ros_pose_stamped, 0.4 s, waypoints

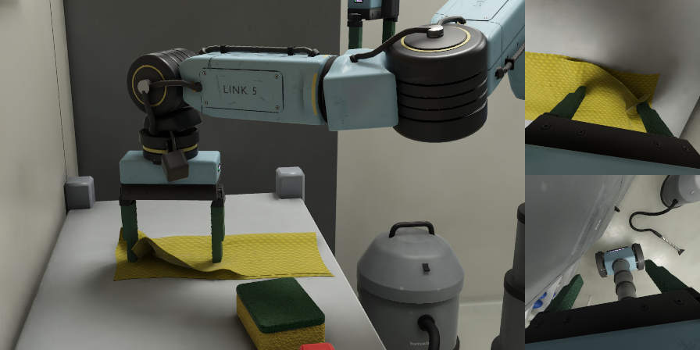R 357 11 1133, 0 0 -100, 0 -100 0, 110. L 276 629 974, 0 0 -100, 82 58 0, 92. Camera -294 1190 1314, 59 -76 -29, -79 -61 -1
right_pose: {position: {x: 0.3565, y: 0.0112, z: 1.1332}, orientation: {x: -1.000, y: 0.000, z: 0.000, w: 0.000}}
right_gripper: {position: 0.1100}
left_pose: {position: {x: 0.2764, y: 0.6293, z: 0.9737}, orientation: {x: 0.460, y: 0.888, z: 0.001, w: 0.001}}
left_gripper: {position: 0.0917}

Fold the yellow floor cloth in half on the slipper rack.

right_pose: {position: {x: 0.3566, y: 0.0118, z: 1.1332}, orientation: {x: -1.000, y: 0.000, z: 0.000, w: 0.000}}
left_pose: {position: {x: 0.2746, y: 0.6290, z: 0.9696}, orientation: {x: 0.460, y: 0.888, z: 0.001, w: 0.000}}
left_gripper: {position: 0.0920}
